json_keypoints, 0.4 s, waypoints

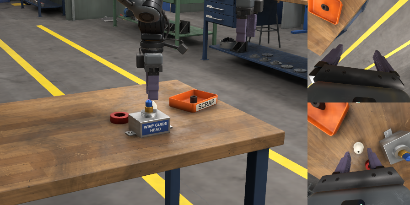R 277 -219 70, 0 0 -100, 55 -83 0, 51. L 453 98 202, 0 0 -100, 0 100 0, 94. Base. Camera 922 -1458 491, -44 85 -31, 89 46 0
{"right": {"points": [277.2, -219.3, 190.2, 257.3, -189.4, 70.3, 296.7, -248.9, 70.2]}, "left": {"points": [452.9, 97.7, 322.2, 452.9, 154.7, 202.2, 452.8, 40.7, 202.2]}, "base": [0.0, 0.0, 0.000]}

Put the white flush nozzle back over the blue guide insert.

{"right": {"points": [275.7, -218.8, 140.4, 255.7, -189.1, 20.4, 295.0, -248.5, 20.3]}, "left": {"points": [452.8, 97.8, 322.2, 452.8, 154.8, 202.2, 452.8, 40.8, 202.2]}, "base": [-0.1, 0.1, 0.000]}
